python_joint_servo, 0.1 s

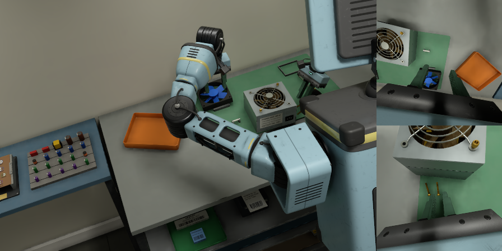R joints 102 23 -94 70 111 -64 112, 560 -46 46, -13 48 -87, 95 30 2, 17. L joints 115 45 -81 85 -89 100 -142, 561 295 221, 0 -1 -100, 3 100 -1, 52. Torso joints 440. Base. Camera -572 575 1235, 69 -10 -71, -26 -96 -13
right.servo_j([1.774, 0.393, -1.648, 1.223, 1.930, -1.109, 1.953])
right.gripper.move(0.017)
left.servo_j([2.008, 0.787, -1.410, 1.478, -1.557, 1.754, -2.477])
left.gripper.move(0.052)
torso.move(0.440)
base.move(0.000, 0.000, 0.000)

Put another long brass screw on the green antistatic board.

right.servo_j([1.819, 0.406, -1.610, 1.271, 1.919, -1.110, 1.695])
left.servo_j([2.008, 0.787, -1.410, 1.477, -1.557, 1.754, -2.478])
